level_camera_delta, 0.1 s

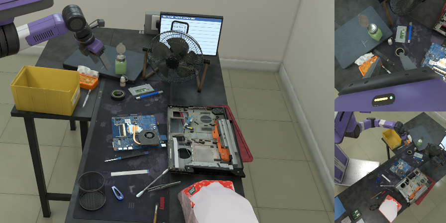R -208 858 1383, 31 89 32, 75 -3 -66, 63. Camera 1020, 5 62 78, 100 -7 0

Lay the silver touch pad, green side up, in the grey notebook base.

R544509516504509496504
